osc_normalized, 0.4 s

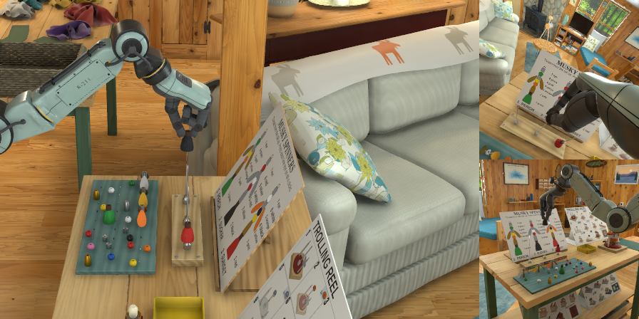R 774 -147 1147, 5 16 -99, 94 -35 -1, 1, tips 20 41 149, 22 68 151, 8 53 77, -13 51 68. Camera 200 -1578 1865, 39 80 -45, 91 -42 5

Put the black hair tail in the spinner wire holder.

[0.007, -0.003, -0.068, 0.000, 0.000, 0.000, 1.00, 0.000, 0.000, 0.000, 0.000, 0.000, 0.000, 0.000, 0.000, 0.000, 0.000, 0.000, 0.000]
